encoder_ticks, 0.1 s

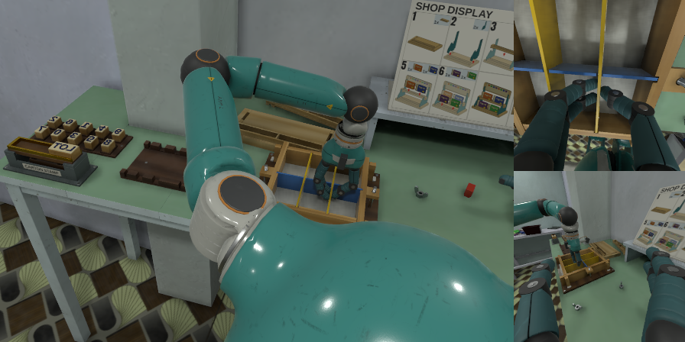R joints 36 46 19 124 108 -64 61, 455 -165 247, 35 93 -7, 94 -35 -1, 126, tips 0 -75 146, 12 74 147, -12 74 147. L joints 111 65 -83 116 -83 85 -7, 441 160 58, 0 7 -100, 16 -99 -7, 0, tips 0 9 145, 12 -9 147, -12 -9 146. Torso joints 420. Base. Camera -293 57 691, 72 29 -63, 40 -91 5
2462,2568,2265,3456,3274,1323,2744,126,0,-75,146,12,74,147,-12,74,147,3309,2792,1103,3367,1100,3011,1972,0,0,9,145,12,-9,147,-12,-9,146,420,0,0,2048

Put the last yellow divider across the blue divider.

2463,2569,2265,3456,3274,1323,2745,126,0,-75,146,12,74,147,-12,74,147,3307,2792,1101,3368,1098,3009,1973,5,0,12,145,12,-12,147,-12,-12,146,420,0,0,2048
